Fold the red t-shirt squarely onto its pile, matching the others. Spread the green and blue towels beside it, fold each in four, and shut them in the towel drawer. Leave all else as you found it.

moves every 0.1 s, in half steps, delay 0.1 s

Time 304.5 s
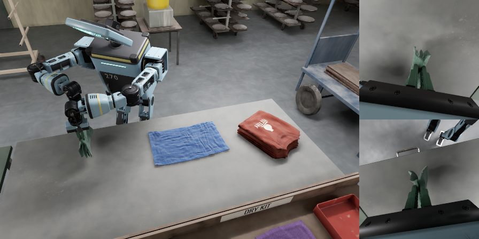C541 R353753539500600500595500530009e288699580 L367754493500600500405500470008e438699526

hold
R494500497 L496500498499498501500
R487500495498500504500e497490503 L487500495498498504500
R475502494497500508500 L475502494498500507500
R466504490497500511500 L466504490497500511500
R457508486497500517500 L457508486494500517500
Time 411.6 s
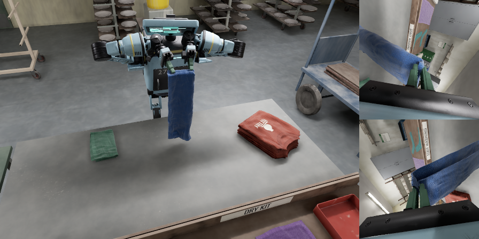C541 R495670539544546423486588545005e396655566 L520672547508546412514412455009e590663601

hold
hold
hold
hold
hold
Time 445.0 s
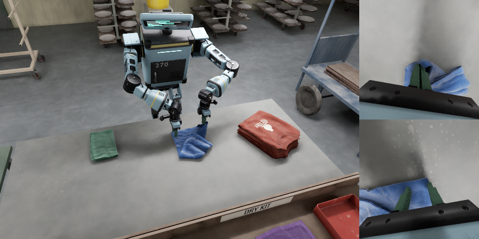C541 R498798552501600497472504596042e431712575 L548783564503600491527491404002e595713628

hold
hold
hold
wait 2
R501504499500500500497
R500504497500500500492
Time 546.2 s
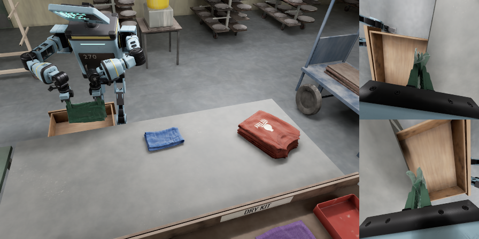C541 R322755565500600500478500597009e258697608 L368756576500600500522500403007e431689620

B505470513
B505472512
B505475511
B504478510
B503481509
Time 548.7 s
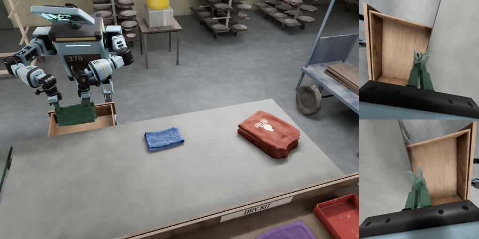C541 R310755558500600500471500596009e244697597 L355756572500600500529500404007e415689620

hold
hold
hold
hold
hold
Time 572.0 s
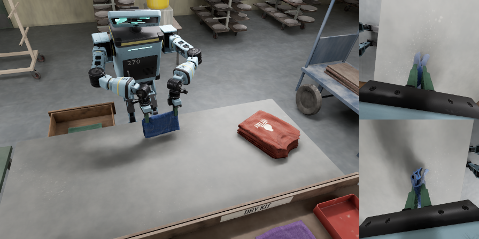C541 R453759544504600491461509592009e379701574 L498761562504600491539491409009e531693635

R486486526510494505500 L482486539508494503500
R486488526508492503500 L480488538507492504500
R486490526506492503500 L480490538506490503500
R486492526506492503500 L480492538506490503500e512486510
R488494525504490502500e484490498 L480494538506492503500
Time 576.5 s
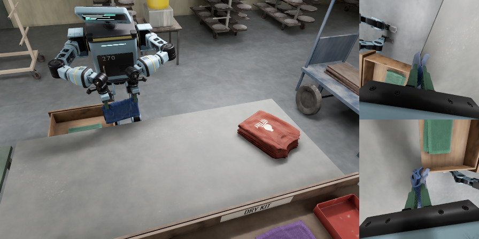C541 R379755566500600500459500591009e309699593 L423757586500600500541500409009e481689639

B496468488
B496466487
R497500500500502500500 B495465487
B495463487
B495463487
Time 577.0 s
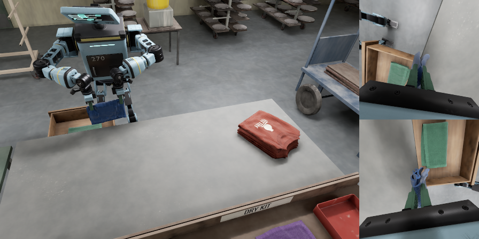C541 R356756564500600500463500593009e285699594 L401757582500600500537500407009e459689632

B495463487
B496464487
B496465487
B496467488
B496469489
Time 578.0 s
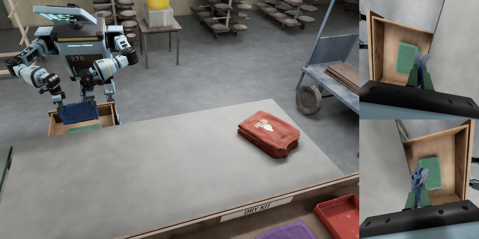C541 R311755563500600500471500596009e243699597 L357757577500600500529500404009e421689621

B499491497
hold
hold
hold
hold
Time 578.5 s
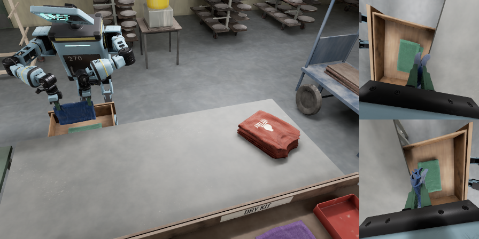C541 R309755563500600500471500596009e241699598 L356757576500600500529500404009e418689621

hold
hold
hold
hold
hold
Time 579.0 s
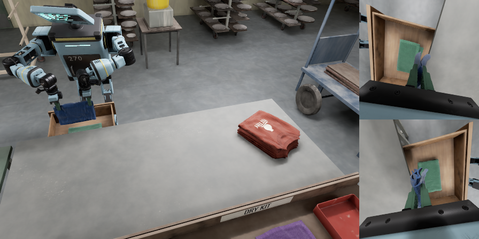C541 R309755563500600500471500596009e241699598 L356757576500600500529500404009e418689621

hold
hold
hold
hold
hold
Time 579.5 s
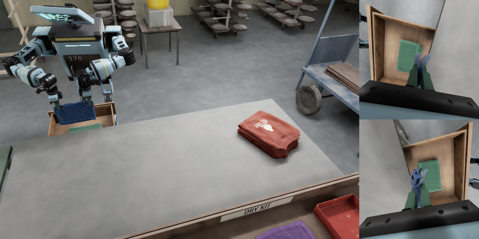C541 R309755563500600500471500596009e241699598 L356757576500600500529500404009e418689621

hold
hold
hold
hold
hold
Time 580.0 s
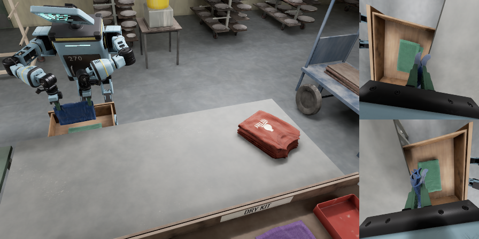C541 R309755563500600500471500596009e241699598 L355757576500600500529500404009e418689621

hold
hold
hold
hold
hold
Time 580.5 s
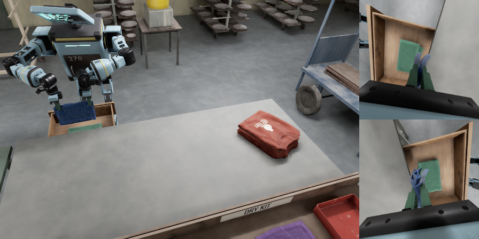C541 R309755563500600500471500596009e241699598 L355757576500600500529500404009e418689621

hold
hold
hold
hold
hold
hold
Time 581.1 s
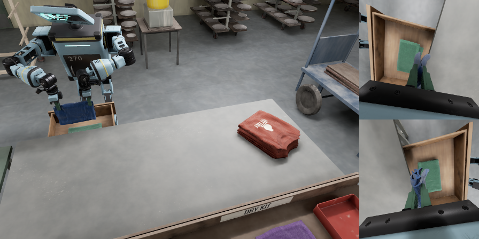C541 R309755563500600500471500596009e241699598 L355757576500600500529500404009e418689621

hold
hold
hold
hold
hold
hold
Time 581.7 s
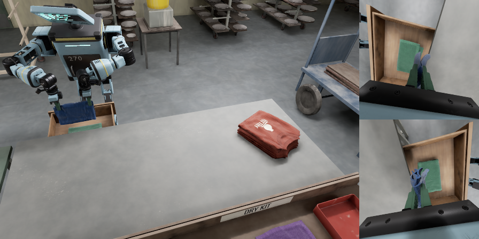C541 R309755563500600500471500596009e241699598 L355757576500600500529500404009e418689621

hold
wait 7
R502500496 L502500496
R503500489496500498500 L502500490496500498500
R506500480493500498500 L505500482493500498500
R508500473489502497500 L508500473489502497500
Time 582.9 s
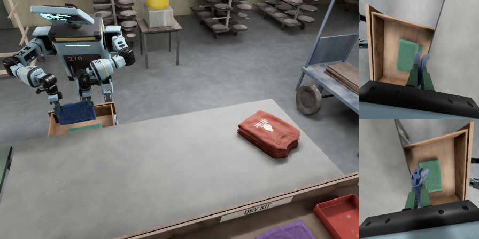C541 R309756561501600498471502596009e242699598 L356757575500600498529498404009e418689620

R512500466487502495500 L512500466487502495500
R513502461485500495500 L513502461485500495500
R513502461482500495500 L513502458483500494500
R513502461482500495500 L513504461483500494500
R514502459482500495500 L513502461482500495500
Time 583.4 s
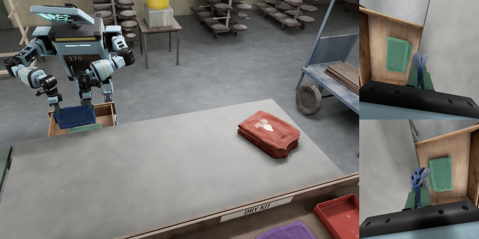C541 R313756551504599485472515595009e244700597 L359757565505599485528484405009e417689620

R514504459482500495500 L513504461482500495500e496496498
R513504461480500494500 L513504461482500495500e496496498
R513506461480500494500 L513504458480500494500e494500497
R513508461482500495500 L511506459480500494500e494502497
R513508461482500495500 L513508461482500495500
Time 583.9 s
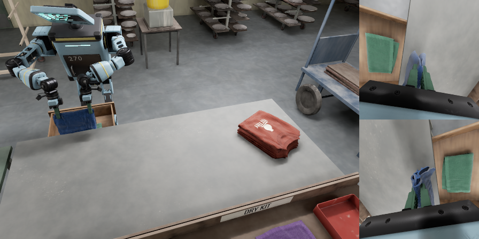C541 R316757540509595469473532591009e246702597 L362759554509595469527468409009e415689619

R512510464483500494500 L512512464485500495500
R510516466487500495500 L510518466487500495500
R509520469489500497500e511508500 L509522469489500497500
R509524472489500497500 L509524472489500497500
R508528479487500495500 L506526478489500497500
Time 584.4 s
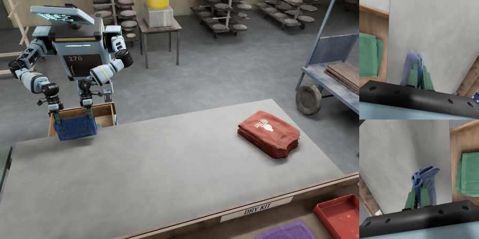C541 R319762531512590458474544586009e249705597 L365763544513590458526456414009e413693618

R503530486487500495500 L503530486489500497500
R497526503490500498500 L498526504492500497500
R494520522494500497500 L494520522494500497500
R490516534496500498500 L492518532496500498500
R489514535 L489516535e507498504
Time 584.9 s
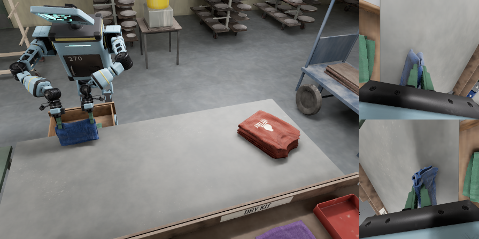C541 R319769531515586451476551582009e245709598 L365770545515586451525449418009e414697618

R490514534497500500500 L490514534497500500500
R491514531 L491514531
R490520534499498499500 L490520534499500499500
R491518531 L491518531
R492522529499500499500 L492520529
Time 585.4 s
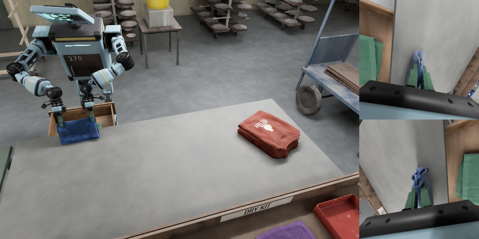C541 R316773540515585449475553581009e239712600 L362774554515585449524447419009e415698619

R491524528 L491522528
R492522527497500500500 L492524527497500500500
R492524527e487508504 L491526528
R491526528 L492526527
R492524527 L491526525e496510498
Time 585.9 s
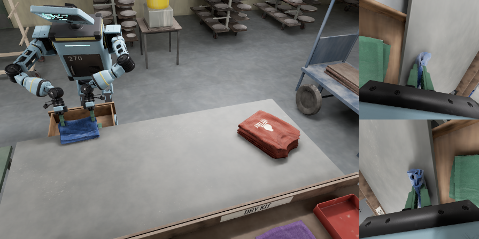C541 R314780548515584448476554581009e235715602 L360781562515584448524446419009e415702619

R494524525499500499500 L491524525499500499500
R494528525 L492526527
R491530525 L494528525
R492528524 L494528522
R492528524 L494530522
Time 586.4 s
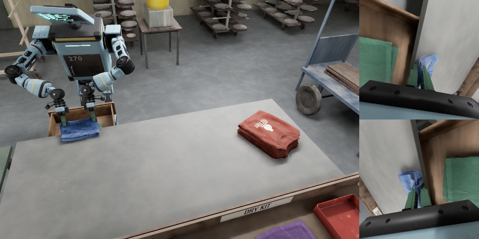C541 R311788556515584448476554581009e232719604 L358789569516584448524446420009e414706619

R495528524 L494530522
R494530522 L492530524
R494530522 L492530521
R494530522 L492530521
R494532522 L495530521e492516500
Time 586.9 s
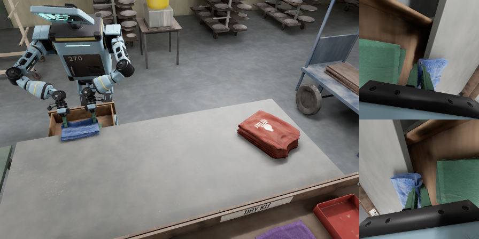C541 R310795561516584448476554580009e231725606 L356797575516584448524446419009e412713620

R492532521 L494532522
R492532521e498512507 L494530522
R495530521 L494530520
R495530521 L494530520
R494532522 L494532522
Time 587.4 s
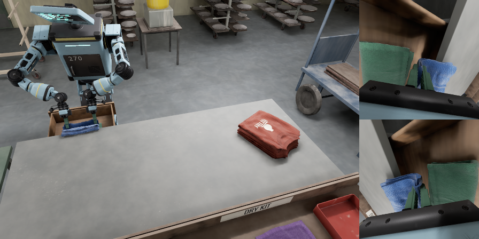C541 R308804567516584448476554580009e230729608 L354805581516584448524446419009e410718620

R492528521 L495530521
R494528522 L494530522
R492528524 L492528524
R491524528 L492524527
R491520531 L492520529
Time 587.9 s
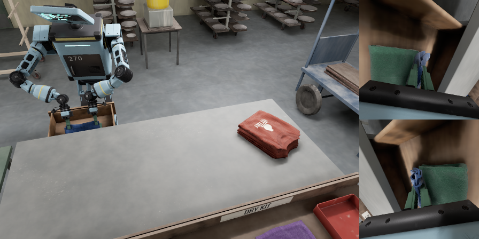C541 R306813574515584448476554580009e228734612 L352814588516584448524446420009e408725622

R492518532 L489518532e490514501
R492516532 L489516532e490514501
R489512529 L491510528e493512504
R492508527 L492508527e494512505
R494504520 L494506520e496508501
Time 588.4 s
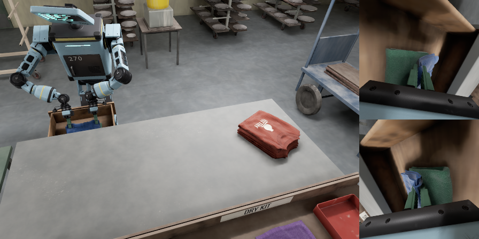C541 R304816582515584448476555580009e226737615 L350817595516584448524446420009e406729623

R495504513 L497504514e497506500
hold
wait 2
R501500501
hold
hold
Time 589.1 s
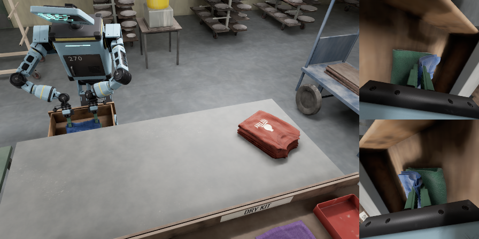C541 R303817584515584448476554580009e225738615 L349818598516584448524446420009e405729623

hold
R498506504496500498500 L498508504494500500500
R497512508492498497509 L497514508490500498509
R495514510492498497500 L497512511490500498500
R498506507492500497511 L498506507492500497510
hold
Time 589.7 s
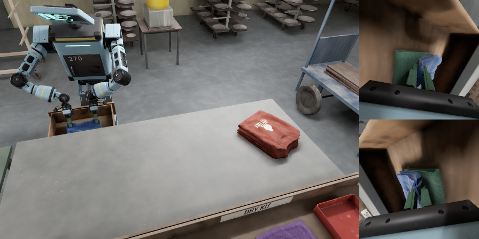C541 R303819586517581444477559577018e224741618 L349820600517581443524441423020e403733624

R500498503497500500509 L500500503499500499509
R497492506501500501500 L498492507503500500500
R495488513504500502503e495486494 L495486513504500502503
R494476517504500502500 L494476517504500502500
R492468521507500502504 L494468522507500502504
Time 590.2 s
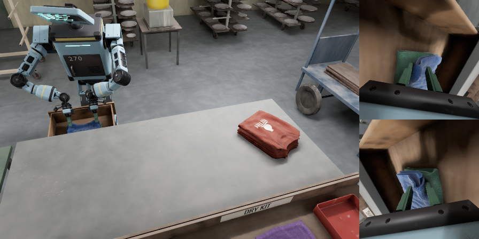C541 R302817588517581444476559577034e223739617 L348818602517581444523441422034e404732624

R497462517510500502500 L497462517508500503500
R498458507511500503503 L498458507511500503503e517466489
R500458500513500505500 L500458503514500503500e516462488
R501458499514500506504 L499458499515500505503
R500458497515500505500 L500458497515500505500
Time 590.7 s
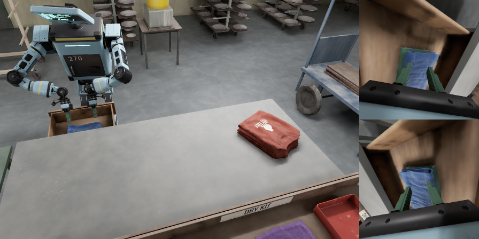C541 R301805591514587454474548584045e221732614 L347806605514588454525452416044e409723622

R502458493515500505500 L502458496514500503500
R503460492514500503500 L502460493513500505500
R505460487513502505500 L503462489513500505503
R503462483513502505500 L506462483513500505500
R506464480511500503503 L506464480513500505500
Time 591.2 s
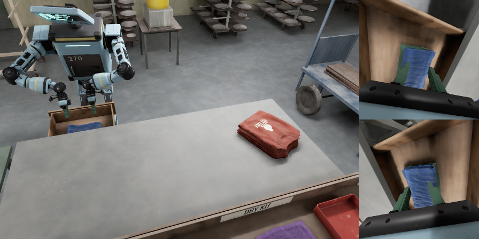C541 R302795589511593464473537589045e222723610 L348796603511593464527463411047e414715621

R506466478511500503500 L506464478511500503500
R506466475511500503500e515468483 L506466478511500503500e510466499
R506466475511500503500 L506466475511500503500
R508466473511500503500 L509466475511500503503
R508468476511500503500 L508468479511500503500
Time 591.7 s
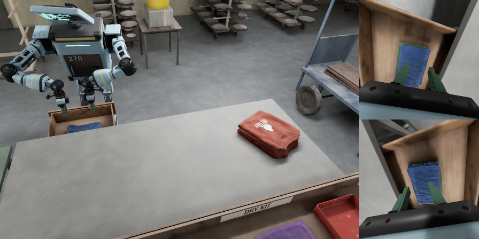C541 R303785582508596475472526592048e225716606 L350786596507596475528474408047e418706621

R508464479510500505503 L506464478510500502500
R505462479507500504500 L505462479508500503500
R505462479504500502500 L506462480507500502500
R506462480504500502500 L508462482
R505460479504500502500 L506462480504500502500
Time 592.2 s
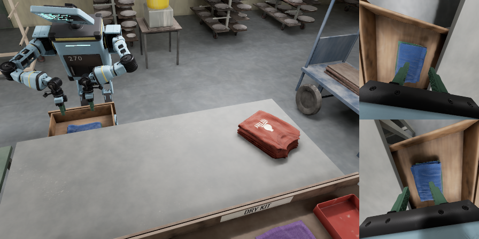C541 R306774576505598483472518594051e228710603 L352775590505598483528482406050e420701622

R503462480504500502500 L506460480504500502500
R505464482504500502500 L508462482504500502500
R505468485504500502500 L505468485503498500500
R502478490 L505480490503498500500
R500490494 L502490496
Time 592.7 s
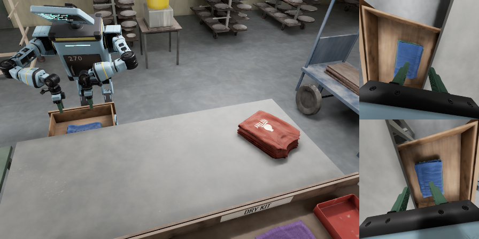C541 R307765572504599486471514595051e231706601 L353767586504599486529486405050e421696622

hold
R500500500
hold
B499500500
B490499500
B475497500
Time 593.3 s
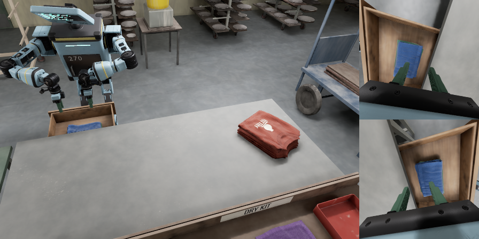C541 R306765572504599487471514595051e230706603 L353766586504599487529486405050e421696623

R498496507500500500500 B461495500
B453494499
B453495499
B463496500
B479497500
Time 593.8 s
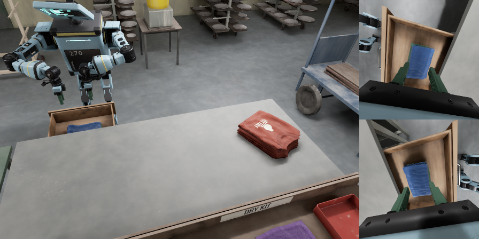C541 R300764596504599486471514595051e225706625 L347765610504599486529486405050e415696645

hold
hold
hold
hold
hold
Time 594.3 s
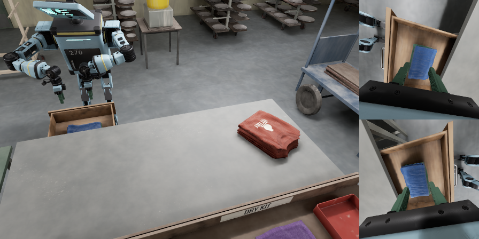C541 R300765596504599487471514595051e224706626 L347766610504599487529486405050e415696646

hold
hold
hold
hold
hold
